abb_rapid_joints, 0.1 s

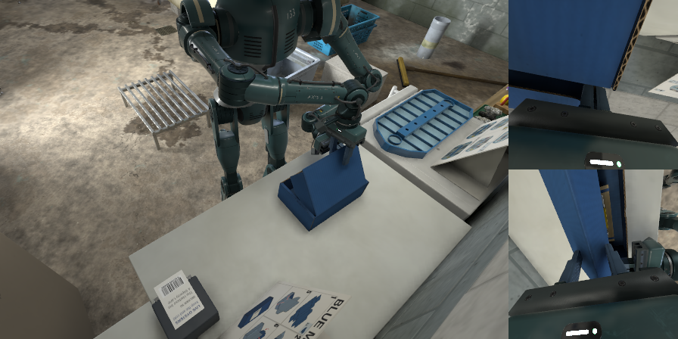R joints 91 -2 -96 73 84 -81 -26, 486 88 174, 15 2 -99, -97 -21 -15, 44. L joints 35 38 -87 113 -52 -90 99, 469 161 121, 98 19 -1, -19 98 3, 2. Torso joints 479. Base. Camera 924 -400 802, -58 27 -77, 37 93 4
T_ROB_R: MoveAbsJ [90.7,-1.7,-95.7,73.5,84.2,-81.4,-26.3], vmax, fine, tool0;
T_ROB_R: g_MoveTo 43.5;
T_ROB_L: MoveAbsJ [34.6,38.2,-86.8,112.9,-52.1,-89.8,99.2], vmax, fine, tool0;
T_ROB_L: g_MoveTo 2.2;
Set_torso [478.7];
Set_base [0.0,0.0,0.0];

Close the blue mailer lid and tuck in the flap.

T_ROB_R: MoveAbsJ [90.3,-1.7,-96.0,73.2,84.1,-81.0,-26.5], vmax, fine, tool0;
T_ROB_R: g_MoveTo 42.0;
T_ROB_L: MoveAbsJ [34.8,38.4,-86.7,113.6,-51.0,-89.2,98.7], vmax, fine, tool0;
T_ROB_L: g_MoveTo 0.0;
Set_base [0.0,-0.2,0.0];
